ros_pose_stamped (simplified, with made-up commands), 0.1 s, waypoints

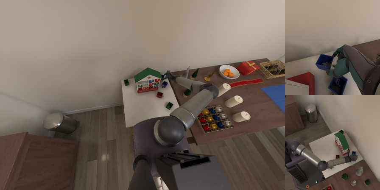R 678 -237 82, 34 50 -79, 83 -55 1, 29, tips 16 15 124, 16 75 125, 6 44 66, -9 41 58, -21 41 53. Base. Camera 8 138 936, 49 -9 -87, -19 -98 0
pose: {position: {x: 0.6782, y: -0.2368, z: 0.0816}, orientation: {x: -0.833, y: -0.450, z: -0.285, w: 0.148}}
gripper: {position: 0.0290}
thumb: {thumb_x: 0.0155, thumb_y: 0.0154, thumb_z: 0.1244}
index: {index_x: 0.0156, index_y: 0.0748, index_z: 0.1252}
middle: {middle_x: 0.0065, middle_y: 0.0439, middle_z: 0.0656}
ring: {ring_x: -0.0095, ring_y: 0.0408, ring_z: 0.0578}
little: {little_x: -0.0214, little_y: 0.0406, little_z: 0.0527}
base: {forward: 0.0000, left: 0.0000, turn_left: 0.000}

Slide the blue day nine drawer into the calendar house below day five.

pose: {position: {x: 0.5891, y: -0.2321, z: 0.1037}, orientation: {x: -0.874, y: -0.357, z: -0.305, w: 0.122}}
gripper: {position: 0.0148}
thumb: {thumb_x: 0.0166, thumb_y: 0.0340, thumb_z: 0.1214}
index: {index_x: 0.0174, index_y: 0.0572, index_z: 0.1215}
middle: {middle_x: 0.0065, middle_y: 0.0443, middle_z: 0.0632}
ring: {ring_x: -0.0100, ring_y: 0.0416, ring_z: 0.0565}
little: {little_x: -0.0213, little_y: 0.0411, little_z: 0.0516}
base: {forward: -0.0001, left: 0.0002, turn_left: 0.000}
